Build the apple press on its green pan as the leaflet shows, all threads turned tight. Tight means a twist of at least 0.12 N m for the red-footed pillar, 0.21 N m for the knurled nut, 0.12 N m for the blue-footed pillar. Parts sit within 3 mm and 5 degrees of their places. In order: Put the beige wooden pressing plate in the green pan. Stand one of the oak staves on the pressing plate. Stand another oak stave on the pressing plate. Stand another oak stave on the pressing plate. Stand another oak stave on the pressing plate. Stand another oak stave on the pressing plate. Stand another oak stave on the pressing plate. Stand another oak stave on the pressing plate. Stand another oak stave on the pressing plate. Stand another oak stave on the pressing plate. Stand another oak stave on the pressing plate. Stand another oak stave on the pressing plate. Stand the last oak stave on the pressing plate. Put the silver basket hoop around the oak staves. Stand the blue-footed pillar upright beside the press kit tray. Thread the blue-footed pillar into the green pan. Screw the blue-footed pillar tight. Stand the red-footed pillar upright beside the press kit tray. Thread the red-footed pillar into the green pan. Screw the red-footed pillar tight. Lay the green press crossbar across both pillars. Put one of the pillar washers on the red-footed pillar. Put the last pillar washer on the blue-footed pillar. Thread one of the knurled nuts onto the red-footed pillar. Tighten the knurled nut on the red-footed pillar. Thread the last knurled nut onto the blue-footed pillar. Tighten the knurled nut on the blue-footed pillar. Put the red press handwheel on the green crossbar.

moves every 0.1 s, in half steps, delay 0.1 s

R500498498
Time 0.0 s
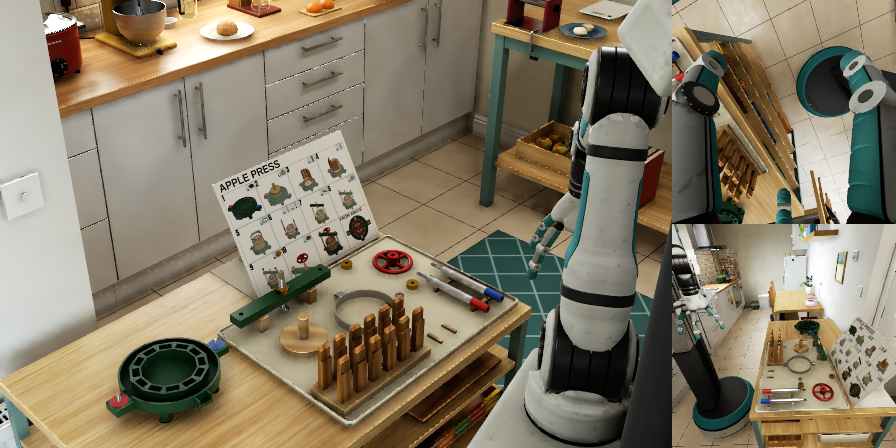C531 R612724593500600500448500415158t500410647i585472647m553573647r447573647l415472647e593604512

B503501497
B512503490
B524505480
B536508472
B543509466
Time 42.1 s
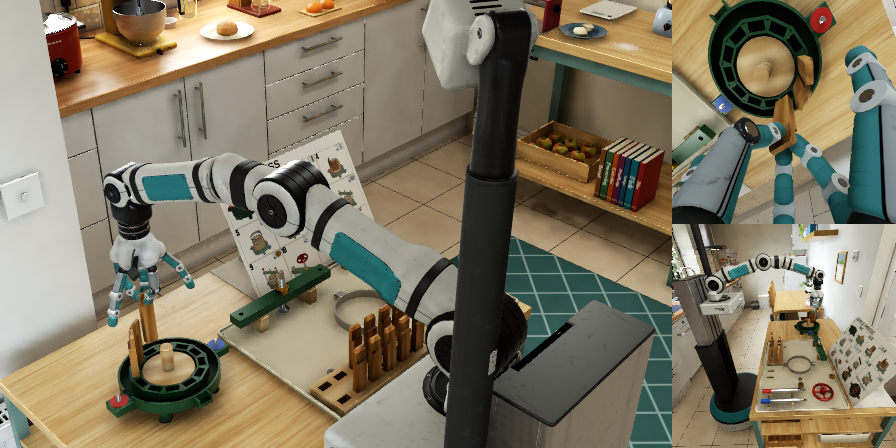C531 R405757609501600500429501571006t500489647i590471645m506508647r494508647l410471645e486666551

R502516502
hold
R504498500500500500500
hold
hold
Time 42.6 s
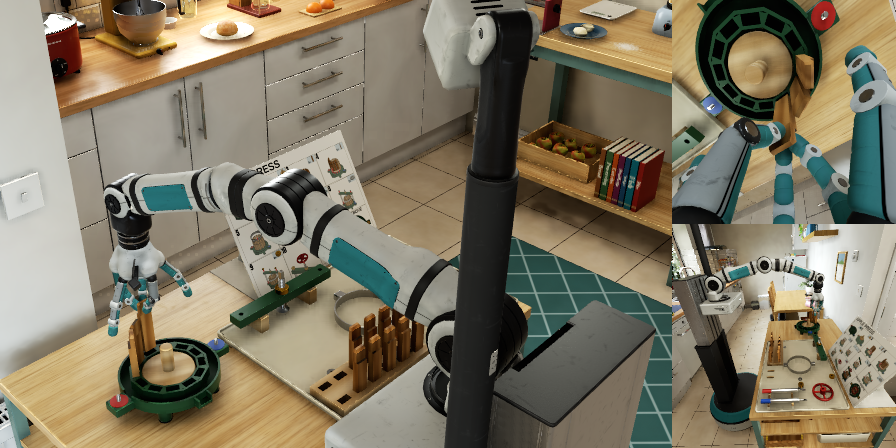C531 R404761610500600500428500570006t500489647i590471645m506508647r494508647l410471645e485671552

hold
hold
R506496499
hold
R506496501
hold
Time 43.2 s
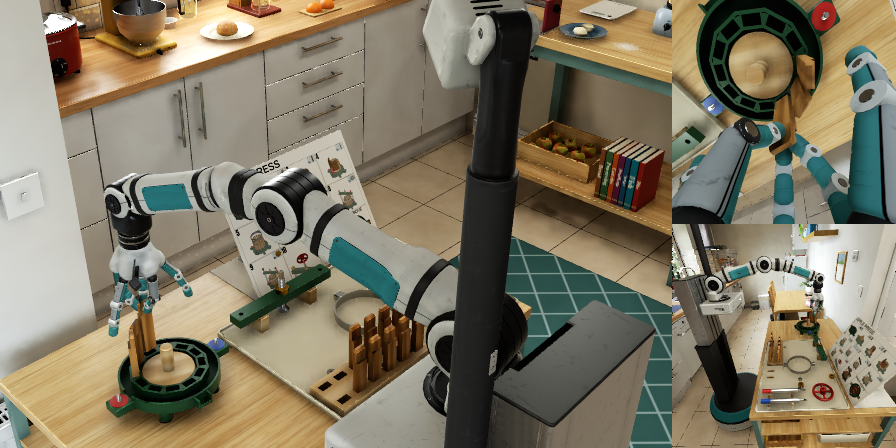C531 R404761609500600500428500570006t500489647i590471645m506508647r494508647l410471645e485670552

hold
hold
R502502500
R502508500
R502512500
R502512500
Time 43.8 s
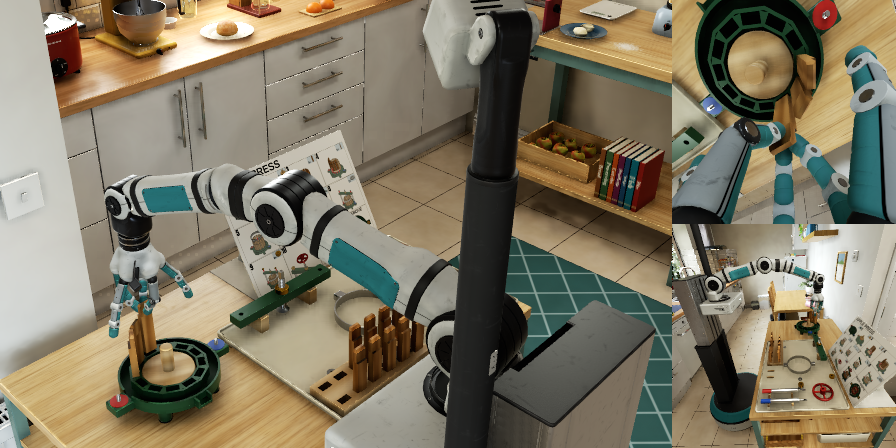C531 R404763610500600500428500570006t500489647i590471645m506508647r494508647l410471645e485671552

R504520498
R504526498
R504524500
R502516500
hold
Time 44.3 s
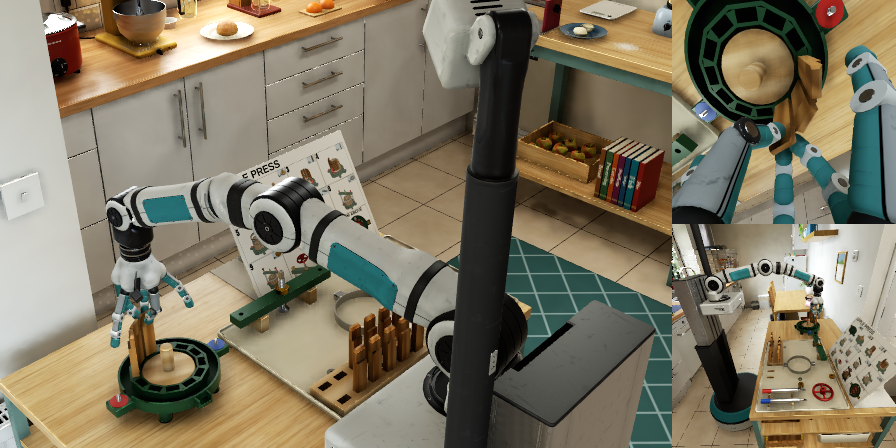C531 R404769610500600500428500570006t500489647i590471645m506508647r494508647l410471645e484675553

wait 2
R504498500
Rt500510495m494492495r506492495l501500500
Rt500503498m498497498r502497498l501500500
Rt500499500m500501500r500501500l499500500
Rl499500500
Rm500501500r500501500
Rt500500499m501501499r499501499
Rt500497499m502502499r498502499
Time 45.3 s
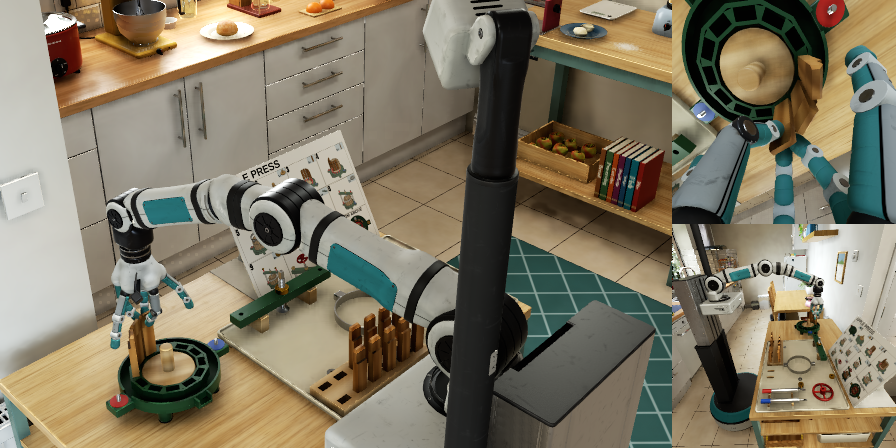C531 R404769610500600500428500570010t500487647i590471645m507510647r493510647l410471645e484675553

Rt500493500i508497496m504505500r496505500l493497496
Ri513496492r497505500l486495491
Rt500497500i516495489l484495490
R504494498i514495489m501502500l486495490
R504482498t500501500i510497492l490497493
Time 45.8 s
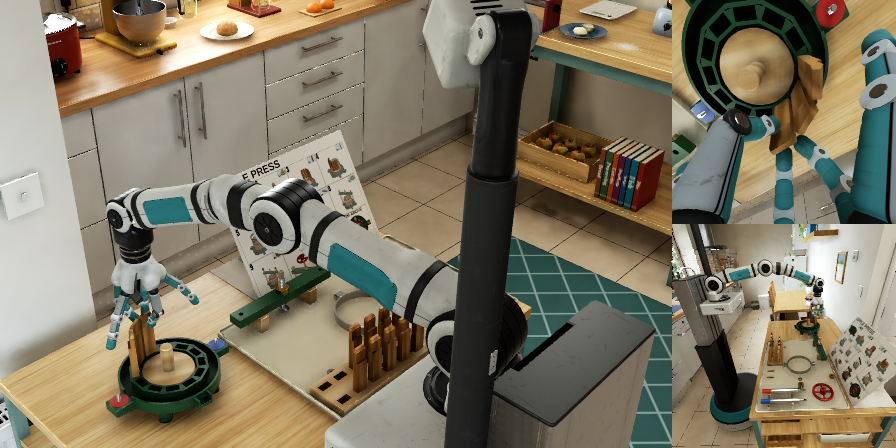C531 R404769610500600500428500570022t500480647i603466637m511515647r489515647l396466636e484675553

R508464499500502500500i506498495l494498495
R524440500500516500500i504499497
R546424500500534500500l498499498
R572422501500554500500
R595436499500570500500
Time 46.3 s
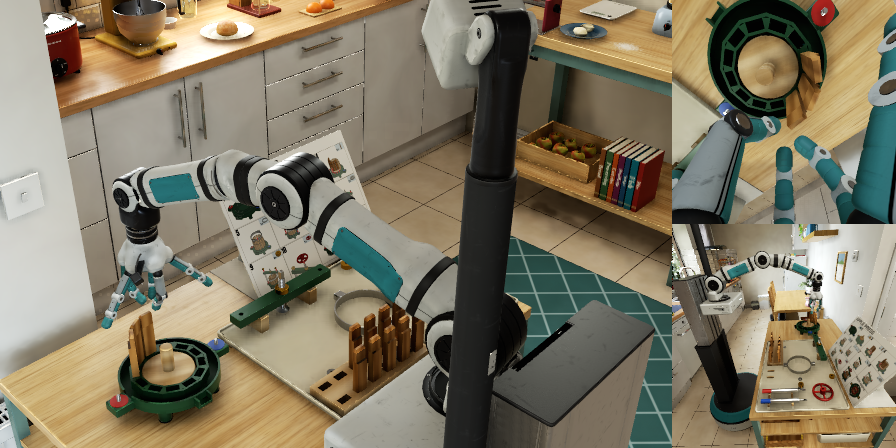C531 R410756610500600501442499581022t500481647i613464629m511516647r489516647l388464630e487663552

R610450500498584500500
R620462501498592500500
R627472500498600500500
R631480498498604500500
R633488500498606498500
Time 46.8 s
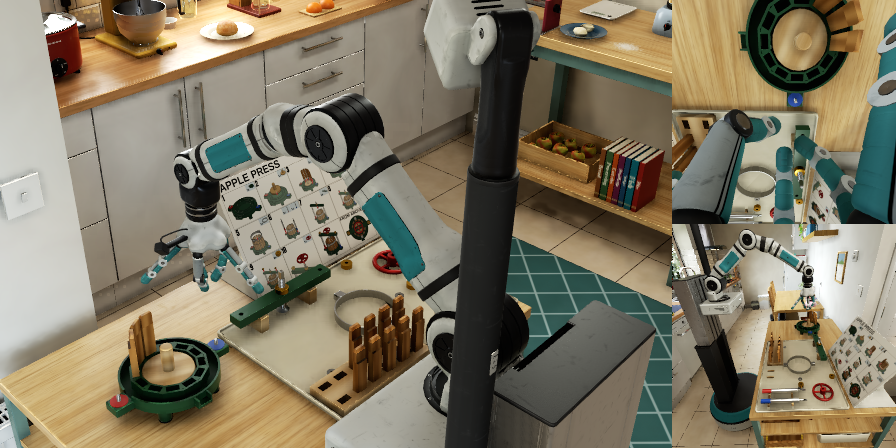C531 R441745610499600500522500598022t500481647i613464629m511516647r489516647l387463629e505636547

R633496500498608498500
R633504500500608498500
R631510500500610498500
R631518500498610500500
R629526498498610500500
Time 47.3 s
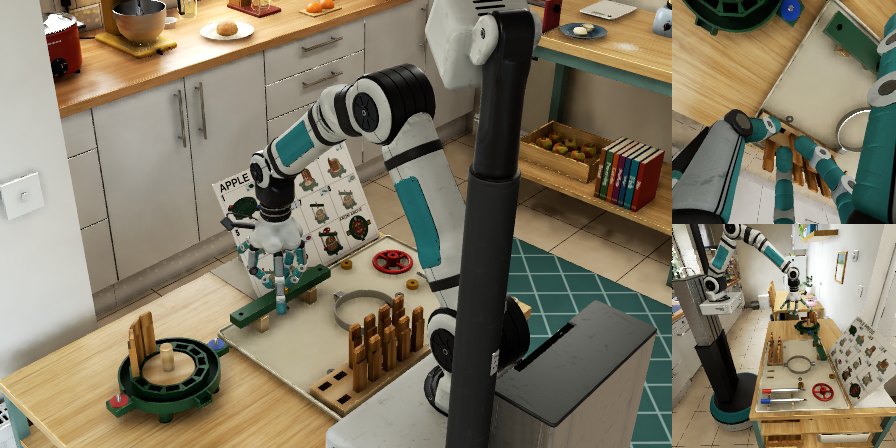C531 R476746610499600500595501532022t500481647i613464629m511516647r489516647l387463629e523623543

R625538497500608498500
R619550499500604498500
R602570499500592498500
R584584500500576498500
R552586499500548500500
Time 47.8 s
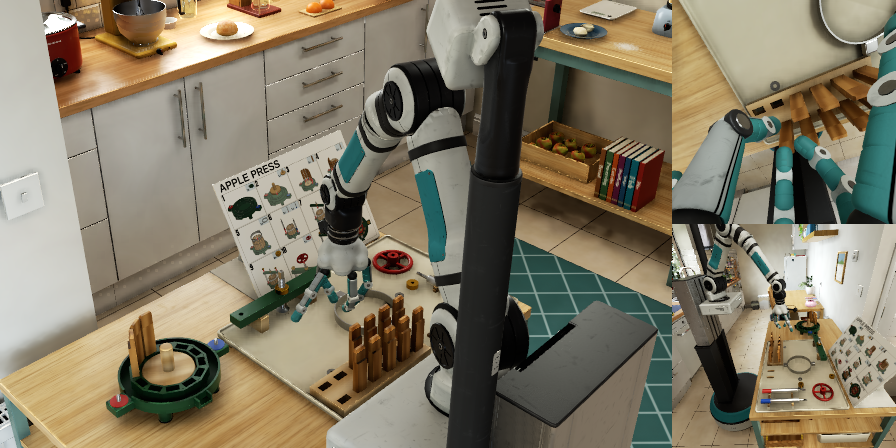C531 R507761609499600500582500442022t500481647i613464629m511516647r489516647l387463629e534621546

R524576498500522500500
R506558497
R502536498
R500516498
R502504498
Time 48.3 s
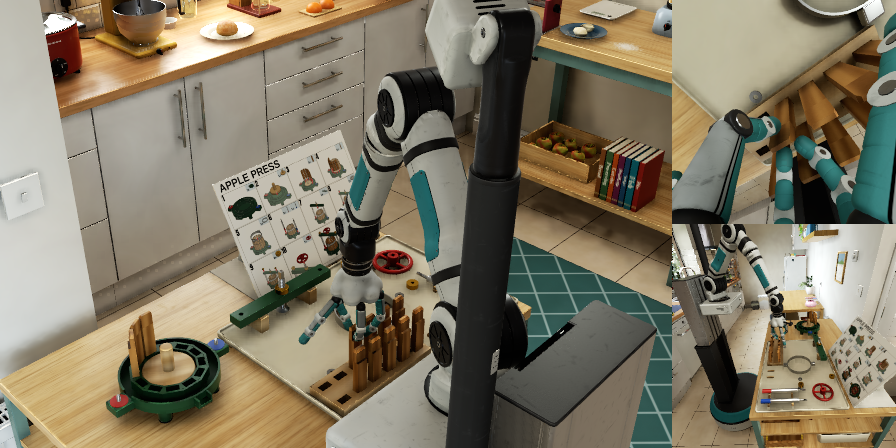C531 R512777609500600500571500430022t500481647i613464629m511516647r489516647l387463629e533629557

hold
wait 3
R498498500
hold
R500500498
hold
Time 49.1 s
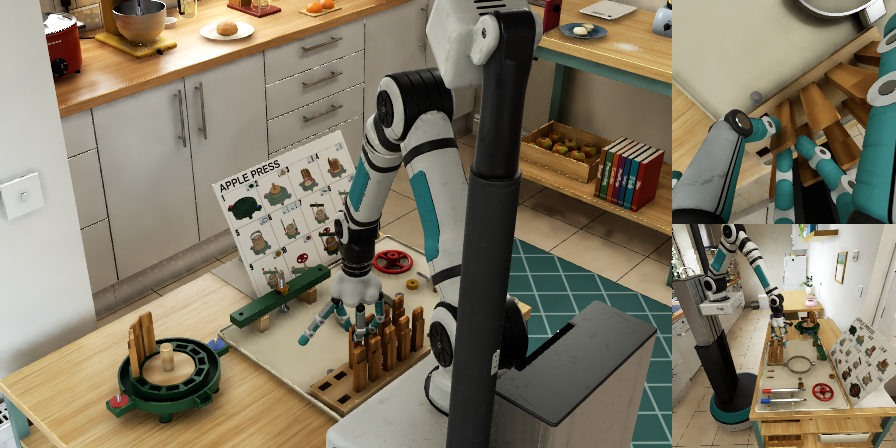C531 R511777610500600500572500430022t500481647i613464629m511516647r489516647l387463629e532629557

hold
hold
Rt500504500m498497500r502497500
Rt500505500m497495500r503496500
Rt500505500m497495500r503496500
Rt500505500m496495500r503495500
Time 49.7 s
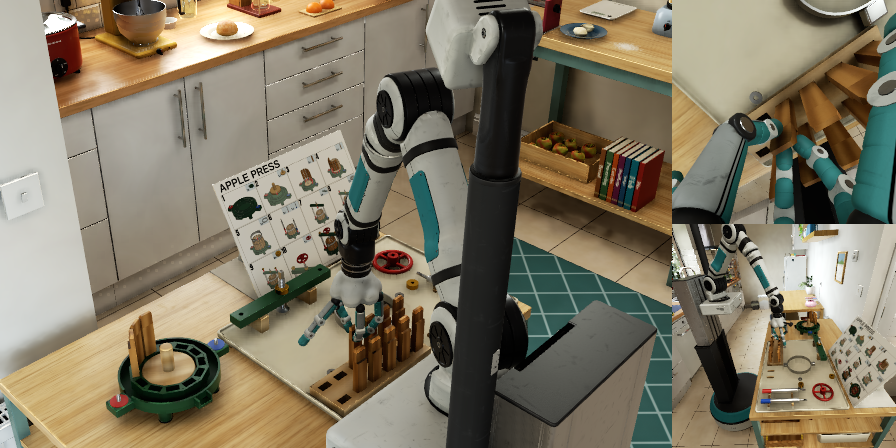C531 R511777609500600500572500430015t500485647i613464629m509513647r491513647l387463629e532629557

Rt500505500m496495500r503495500
Rt500506500m496495500r503495500
Rt500503498m498497498r502497498
Rt500508494i496501503m495493494r505494495l504501503
Rt500513491i494502505m493490491r507490492l506502505
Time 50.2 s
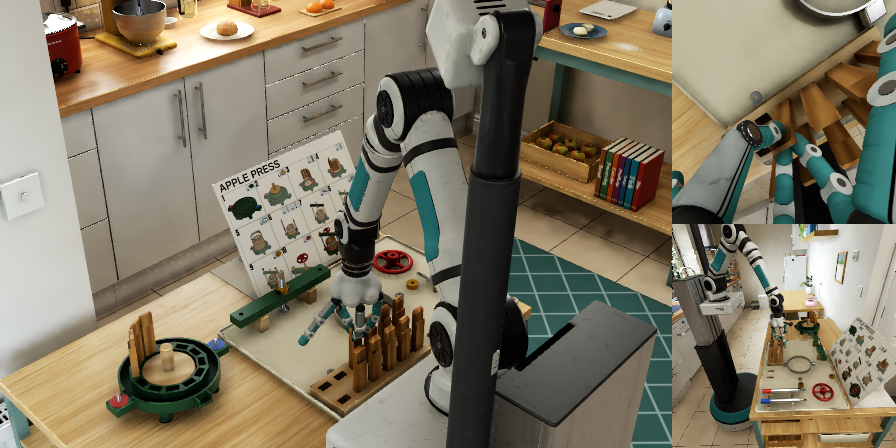C531 R511777609500600500572500430008t500488648i612464630m507510648r493510648l387463629e532629557

Rt500514491i494502505m493490492l506502505
R500490498t500513492i494502505l506502505
R500474498i494502505l506502505
R496450500500496500500i494502504l506502504
R486424499500486500500i494502504l506502504
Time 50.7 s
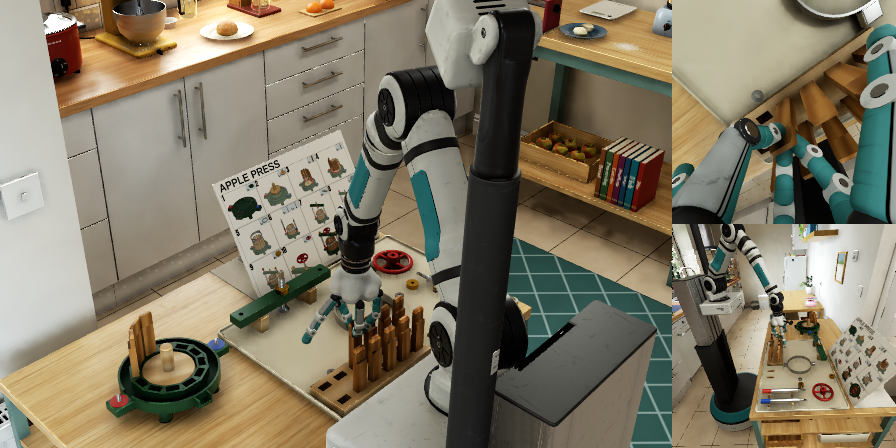C531 R511774609500600500572500430006t500489646i603467637m506509647r494509647l397466637e533628556

R458410500500464500500i493502504l506502504
R422410501500434500500i493502504l506502504
R391424504500412500500i493502504l507502504
R373442504500400500500i493502503l506502503
R367456506500394500500
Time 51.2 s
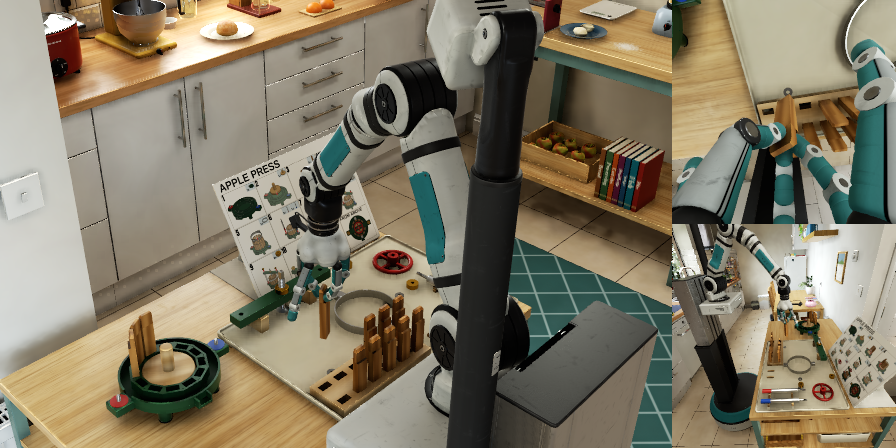C531 R492752610500600501598500478006t500489646i593470643m506509647r494509647l406469643e531621545

R365468506498392500500l504502502
R363478505498392500500
R361488505500394502500
R361496505500396502500
R363502505500396502500
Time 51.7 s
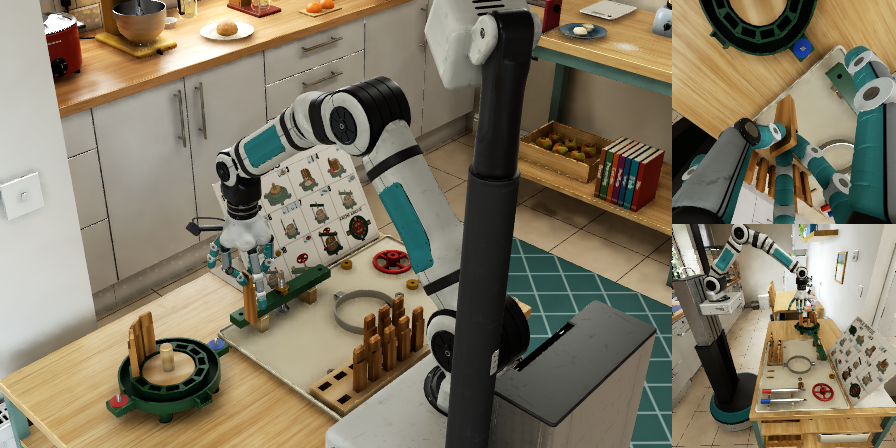C531 R454746612501600500571499571006t500489646i589471645m506509647r494509647l411471645e515629547

R365512506500398502500
R369520506500404502500
R383534505500414502500
R399550505500426502500
R431556504500448502500
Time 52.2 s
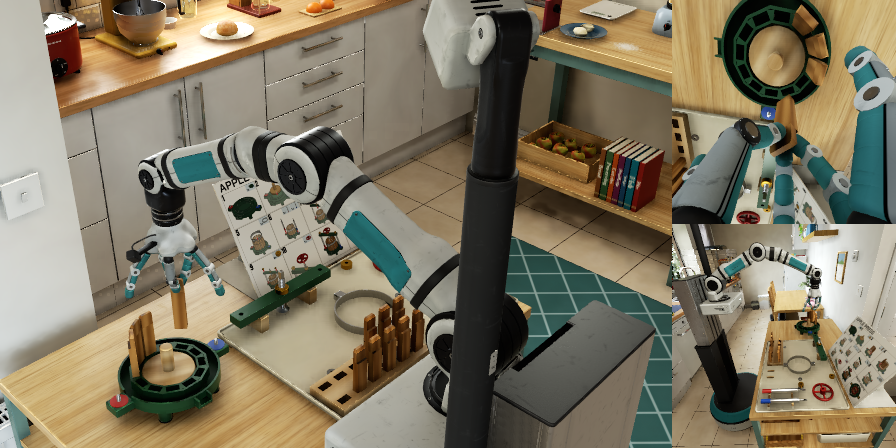C531 R419752614501600500490500600006t500489646i589471645m506509647r494509647l411471645e494652552

R468550503500474502500
R494530501502492502500
R504512500502498502500
hold
hold
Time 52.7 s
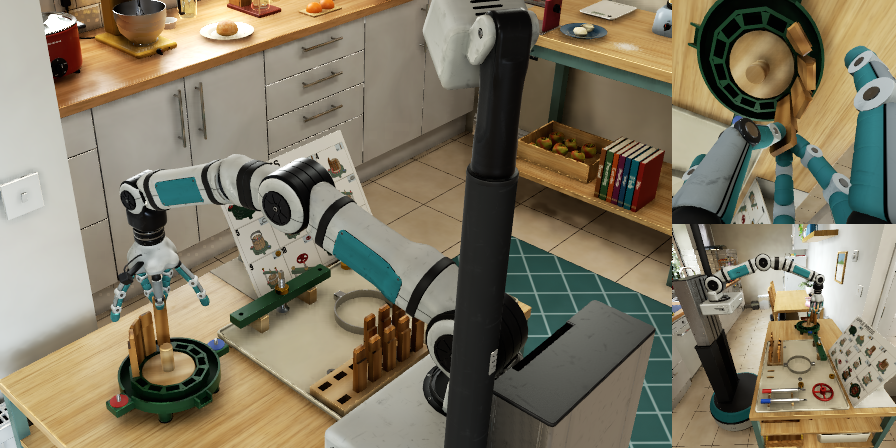C531 R411762614501600500472500596006t500489646i589471645m506509647r494509647l411471645e488667554

Rm494490494r506490493
hold
R506498501
hold
R506496501
hold
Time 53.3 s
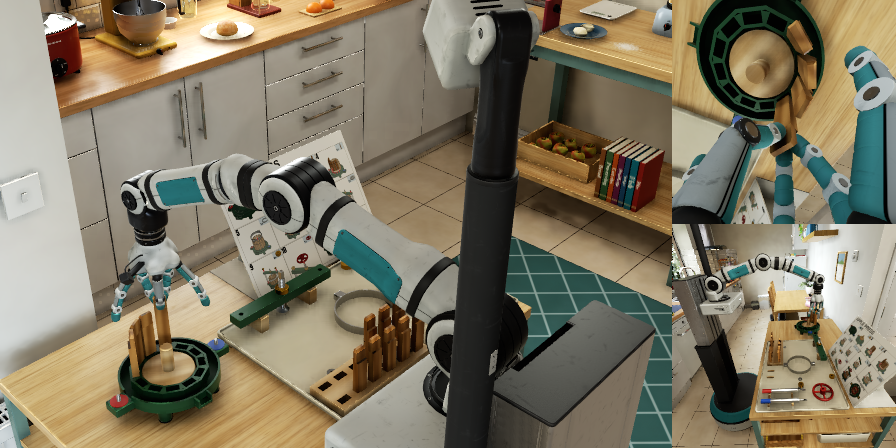C531 R412762614501600500472500596006t500489646i589471645m506509647r494509646l411471645e488666554

hold
R502502500
R502508498
R502512498
R504512498
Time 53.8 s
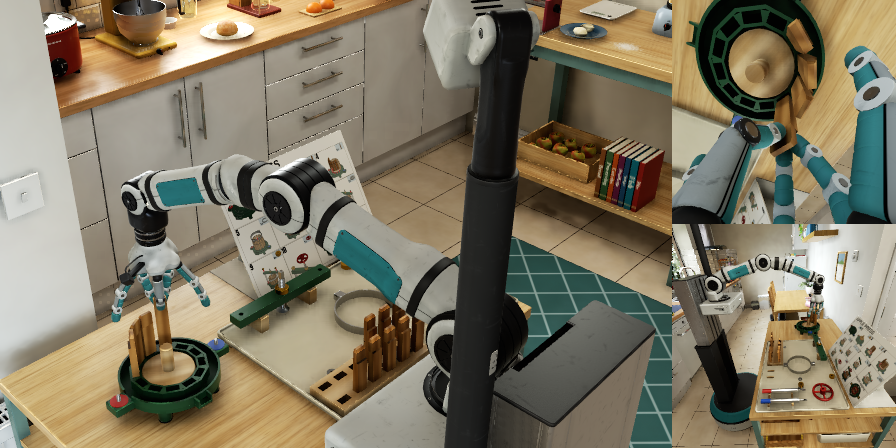C531 R412763614501600500472500596006t500489646i589471645m506509647r494509646l411471645e488667554

R504520500
R504528500
R504526500
R502514500
hold
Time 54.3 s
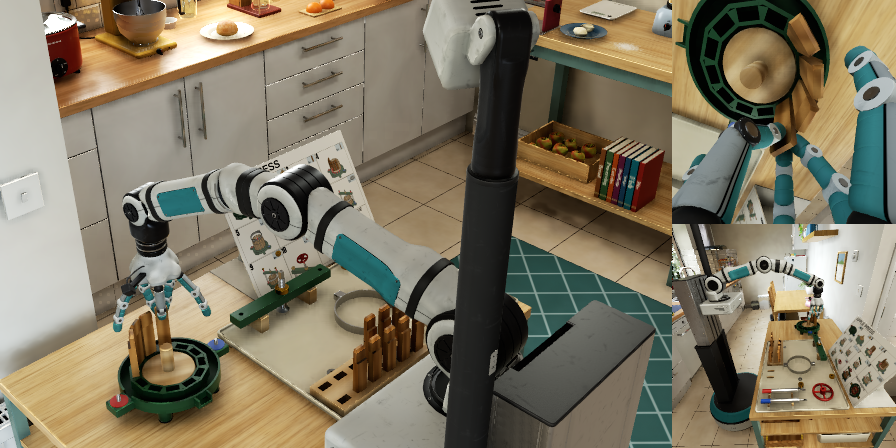C531 R412769614501600500472500596006t500489646i589471645m506509647r494509646l411471645e487670555

R504500498
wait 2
Rt500509495m496492495r505493495
Rt500503498m499497498r502497498
Rt500499500m500501500r499500500
Rm500501500r500501500
Rm500501500r499501500
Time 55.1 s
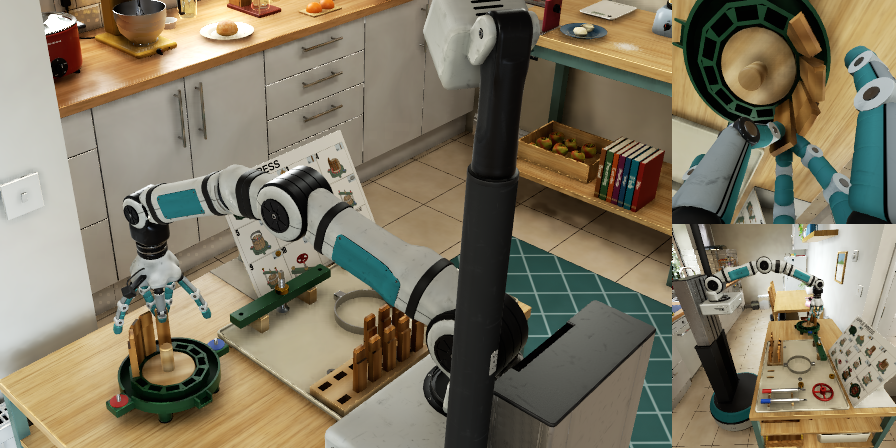C531 R412770614501600500472500596008t500488647i589471645m507509647r493510647l411471645e487671555

Rt500500499m501501500
Rt500497500i503499499m502503500r498502500l497499499
Rt500493499i510497495m505506499r496505499l490497495
Rt500494500i513496493m504505500l487496492
Rt500497500i513496492m502503500r498503500l484495489
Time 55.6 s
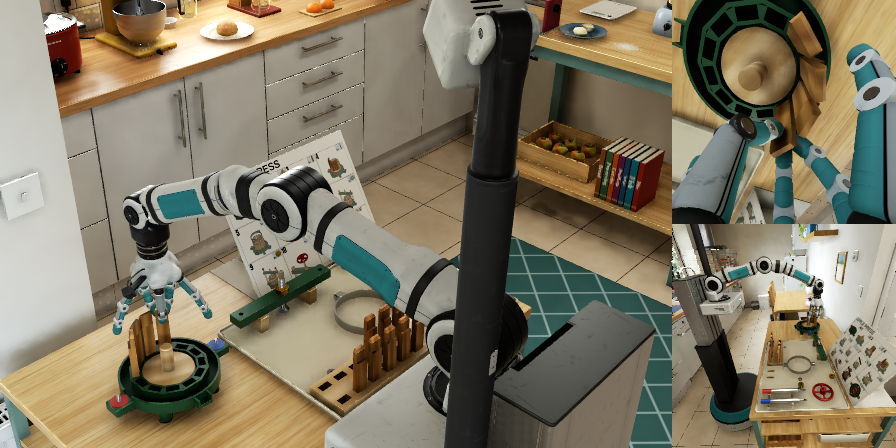C531 R412770614501600500472500596016t500484646i593470643m509513647r491512646l407470644e487671555

R504494500i512496492l488496491
R504482500i510497492l490496492
R504464500i507498494
R510440497500506500500
R525424494500514500500i504499496l499500499
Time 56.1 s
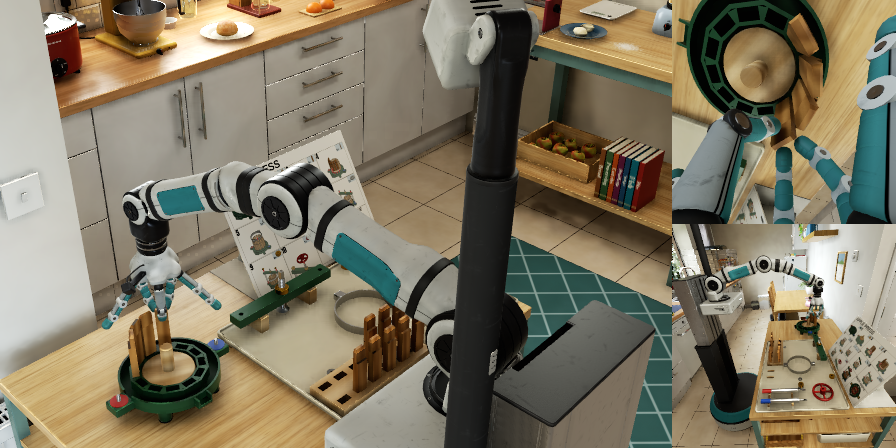C531 R412766614501600500472500596023t500481646i609465633m511516647r489515646l389464631e487669555

R551430491500532502500
R578444485500550500500l499500499
R596458479500564500500
R607468476500572500500
R619478475498580500500
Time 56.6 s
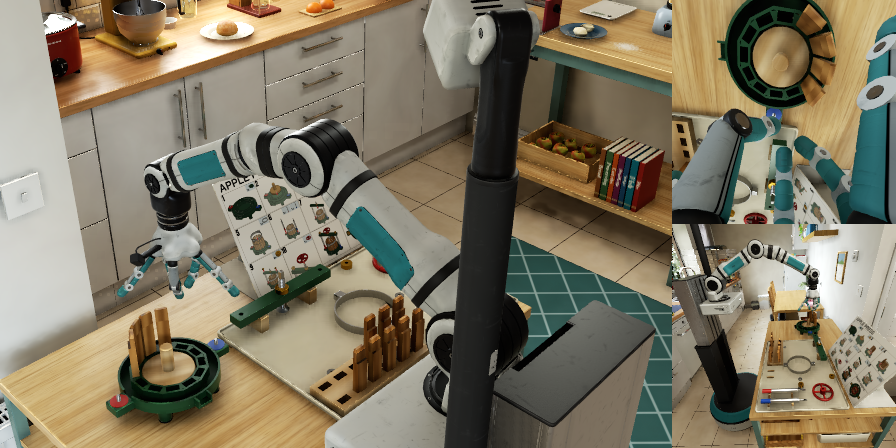C531 R427751611500600501508499600023t500481646i610465632m511516647r489515646l387464629e498646550

R625484473498586500500
R629492474498588500500
R629498472498590498500
R629504472500592498500
R629508474500594498500
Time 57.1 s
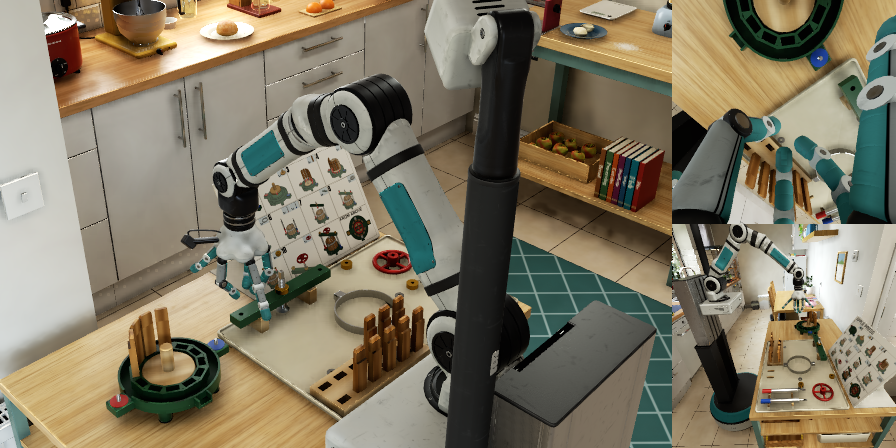C531 R460748604499600500577500564023t500481646i610465632m511516647r489515646l387463629e516626543

R629514474498596500500
R627522472498596500500
R625532471500596498500
R621542473500594498500
R608558478500586498500
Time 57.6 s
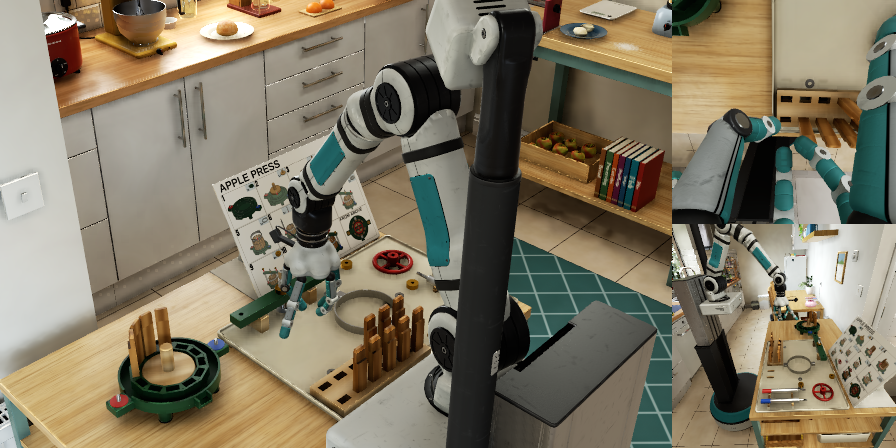C531 R494753596499600500598501480023t500481646i610465632m511516647r489515646l387463629e532616537

R592574480500574498500
R560580485500548498500
R529574493500522500500
R508558499500508500500
R502538500
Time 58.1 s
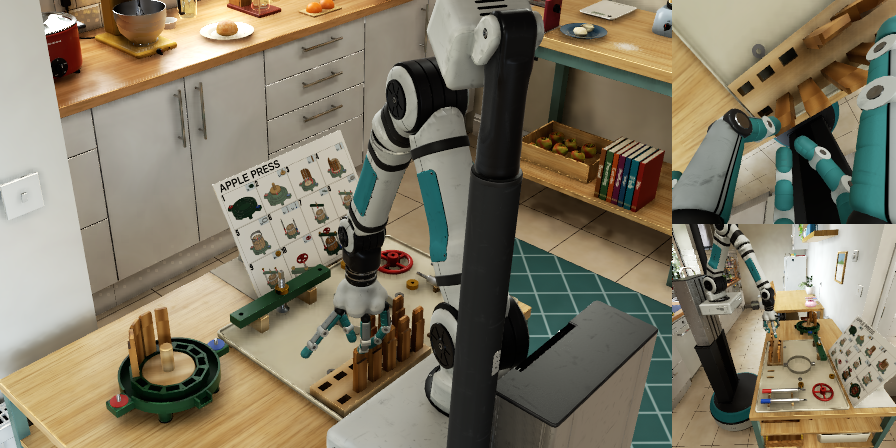C531 R514772592499600500572500431023t500481646i610465632m511516647r489515646l387463629e534621546

R502516498
R502502498
hold
hold
hold
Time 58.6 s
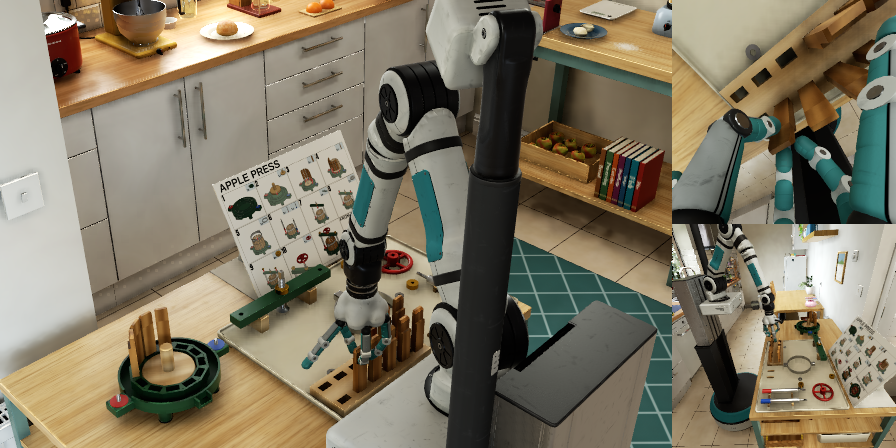C531 R514777592500600500571500430023t500481646i610465632m511516647r489515646l387463629e533623550

hold
R500500498
R500500496
hold
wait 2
Rt500503500m498497500r502498500
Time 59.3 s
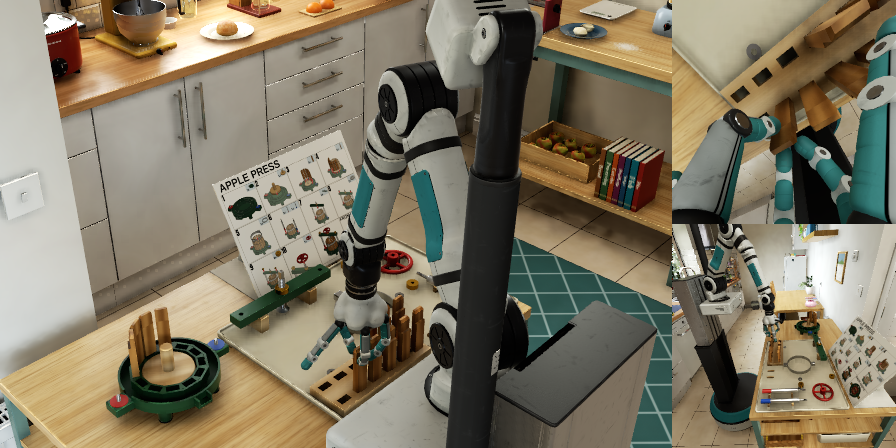C531 R513777592500600500571500430023t500481646i610465632m511516647r489515646l387463629e532624550

Rt500504500m497496500r503496500
Rt500504500m497495500
Rt500505500m497495500r503496500
Rt500504500m497495500r503496500
Rt500505500m496495499r503496500
Rt500499500m499499499r503495500
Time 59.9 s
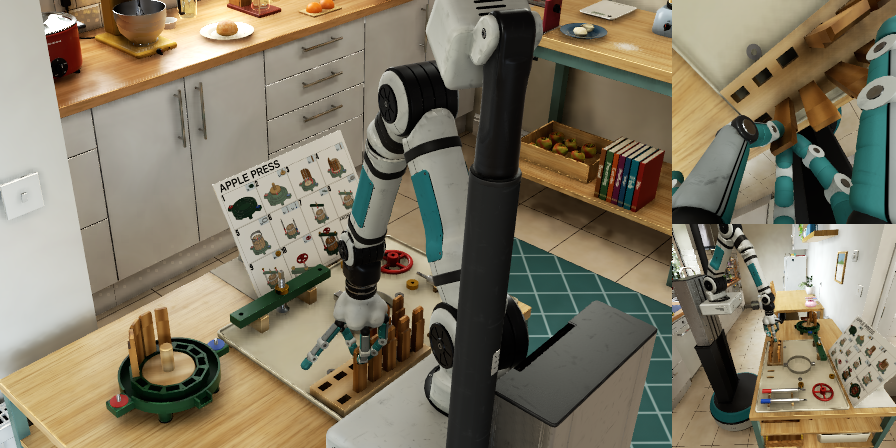C531 R513777592500600500571500430010t500487647i610465632m508510647r492511647l387463629e532624550

Rt500503498i503499497m497497498r502497498
Rt500509495i501500499m495493495r504494495l504501504
Rt500514492i497501502m492490493r506492493l506502505
R502490498i495501504m492490493r507491493l506502505
R502474498t500513492i495501504l506502505
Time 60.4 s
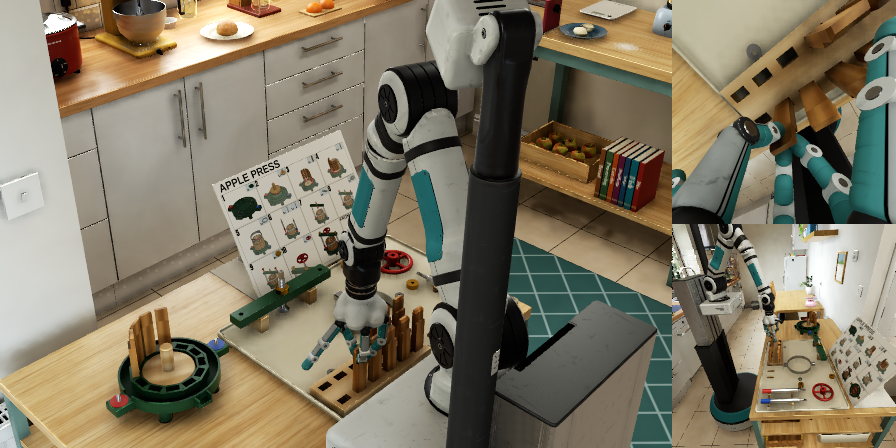C531 R513777592500600500571500430007t500488646i607465634m506509647r493509647l390464632e532624550

R500454500i497501502m493489493l506502505
R500436500500498500500i498501501l506502505
R480430504500482500500t500512493l506502504
R443436513500458500500i496501503
R408448522500434500500i494502504l503501502
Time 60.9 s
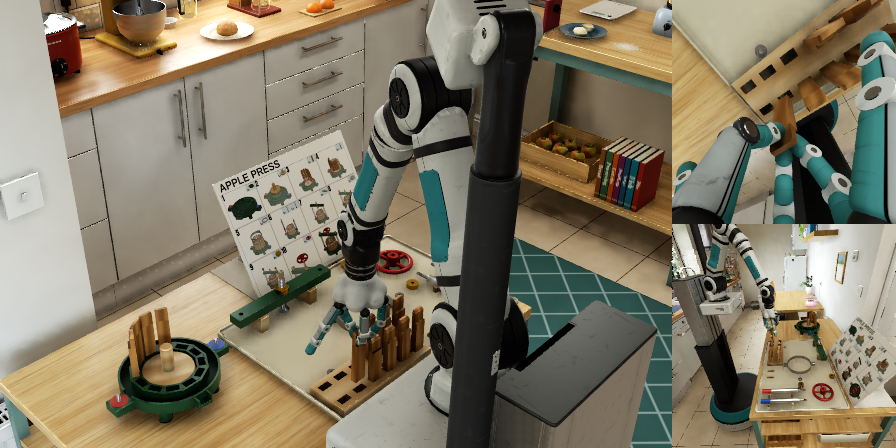C531 R512765592500600500575501434006t500489646i600468639m506508647r493509646l399467639e536617541

R383462527500418500500i496501503l504501503
R373472530498410500500i500500499l505501503
R368478532498410500500i501500499l501500501
R368484532500412502500i502499498l498500499
R368488532500414502500l498500499
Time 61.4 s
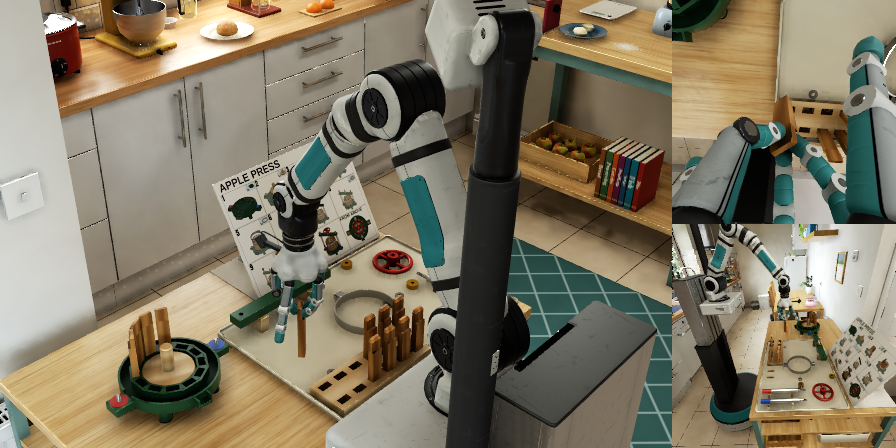C531 R481755600501600500600499502006t500489646i595469643m506508647r493509646l405469643e524621541

R368492532500414502500l498499498
R368496532500416502500
R370500532500418502500m494489493l499500499
R373506530500422502500l503501502
R383514527500428502500l505502503
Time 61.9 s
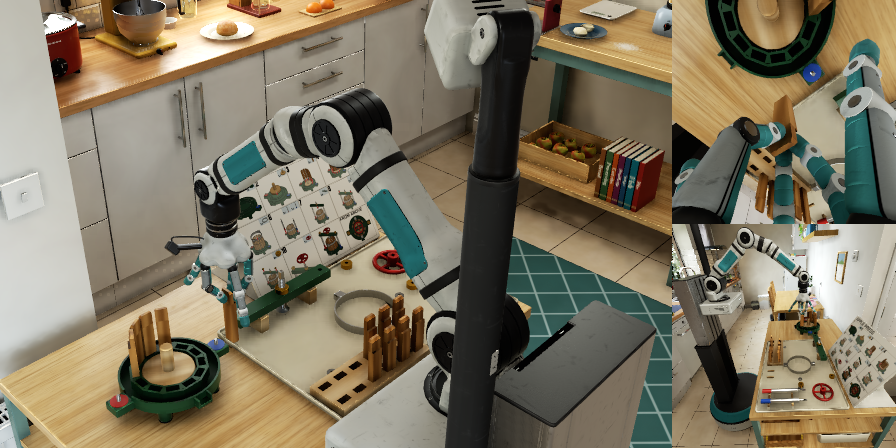C531 R444753608501600499568500573006t500489646i594469644m506508647r493509646l402468641e506636549

R397522525500436502500
R426528519502454504500
R465532511502476504500
R491522505r507492494l502501501
R502508502
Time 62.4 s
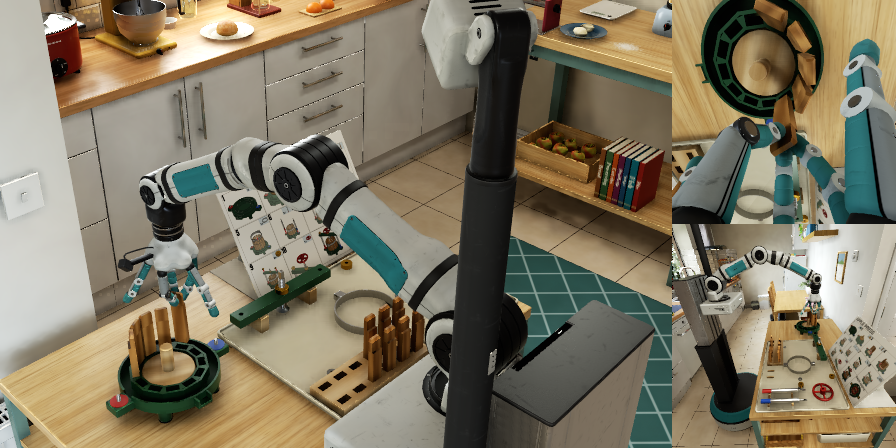C531 R420760614501600500525500597006t500489646i594469644m506508647r494509646l407470643e492657554

hold
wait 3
R504498500
R506498501
hold
R504496500
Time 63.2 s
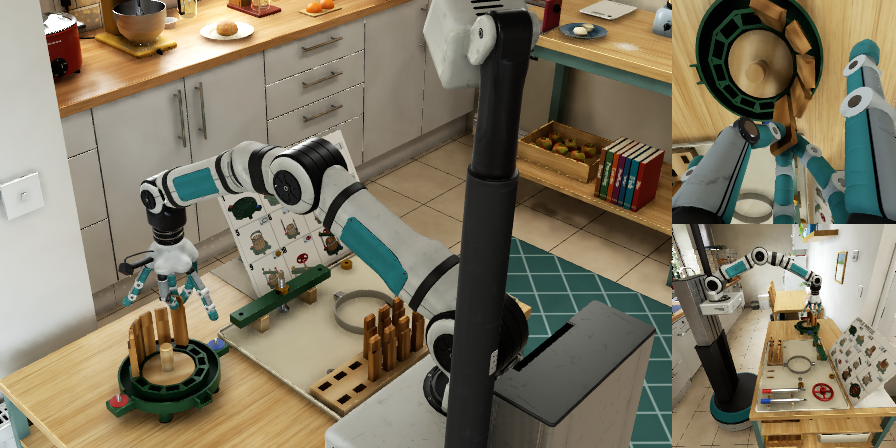C531 R420762614500600500525500597006t500489646i594469644m506508647r494509646l408470644e492658554

hold
hold
R502504502
R500508504
R500510502
R502512500
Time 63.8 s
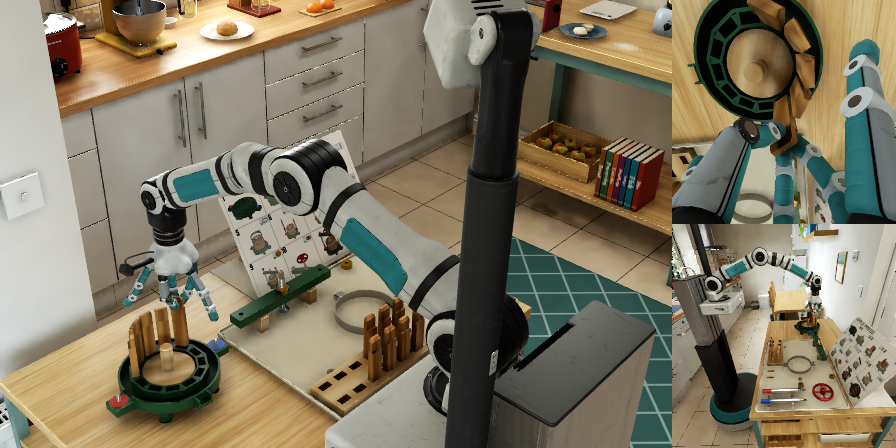C531 R420763615500600500525500597006t500489646i594469644m506508647r494509646l408470644e492659554

R504520498
R504528498
R504524500
R502514500m494488492l501500500
R502506500
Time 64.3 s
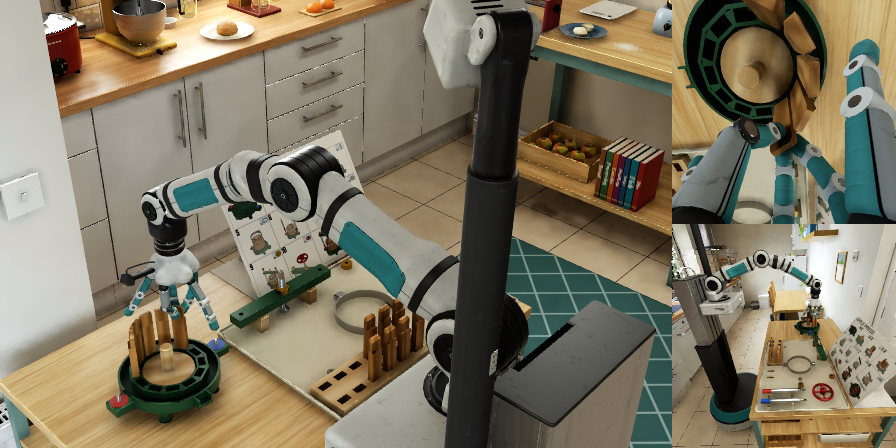C531 R420769615500600500525500597006t500489646i594469644m506508647r494509646l408470644e491662555

Rl502500500
hold
R504500500
Rt500509495i504499497m495491495r505494496
Rt500503498i502500499m498497498r502498498
Rt500499500i501500500m501500500r500501500
Rm500501500r500501500
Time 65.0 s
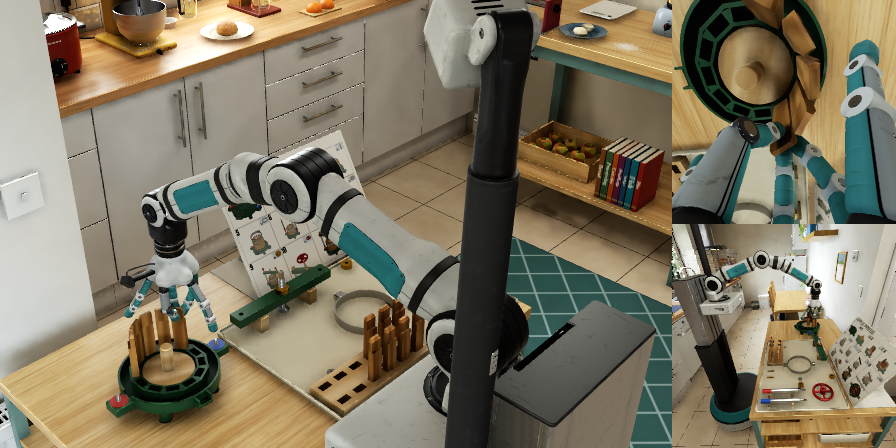C531 R420769615500600500525500597007t500488646i594469644m507509647r493509646l411471645e491663555

Rm501501500r500501500
Rt500500499r499501499
Rt500497499i503499498m502503499r498502499l495499498
Rt500493500i508497495m504506499r497505500l490497495
Ri509497493r497504501l487496493
